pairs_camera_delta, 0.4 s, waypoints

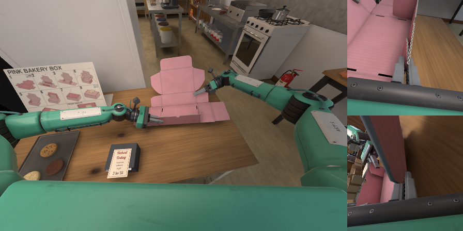R 135 -134 719, -89 43 17, 12 -14 98, 2. L -67 27 616, 93 20 32, 4 78 -62, 5. Base. Camera 574, 0 -62 -78

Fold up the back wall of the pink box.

R: position x=+4 y=+23 z=+2 rotation rx=+22.7 ry=-5.4 rz=+0.4 grip=-2 | L: position x=+8 y=+8 z=+13 rotation rx=-0.9 ry=-4.0 rz=+2.5 grip=-5 | base forward=+0 left=+0 turn_left=+0.0
